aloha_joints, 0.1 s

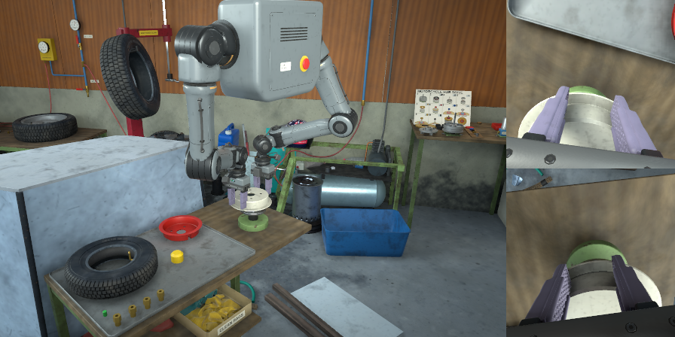R joints -27 19 -7 106 -43 -71 -36, 225 -246 140, 0 -1 -100, -100 -4 0, 50. L joints 2 2 -61 82 -17 -82 -10, 220 -79 138, 0 2 -100, 100 4 0, 51. Torso joints 730. Base. Camera -775 984 837, 61 -71 -35, -76 -65 -1
[0.033, 0.038, -1.059, 1.435, -0.304, -1.427, -0.173, 0.54, -0.476, 0.330, -0.120, 1.849, -0.746, -1.239, -0.630, 0.54, 0.730, 0.000, 0.000, 0.000]

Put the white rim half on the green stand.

[0.053, 0.000, -1.080, 1.397, -0.300, -1.413, -0.174, 0.53, -0.488, 0.309, -0.066, 1.852, -0.792, -1.227, -0.624, 0.53, 0.730, 0.000, 0.000, 0.000]
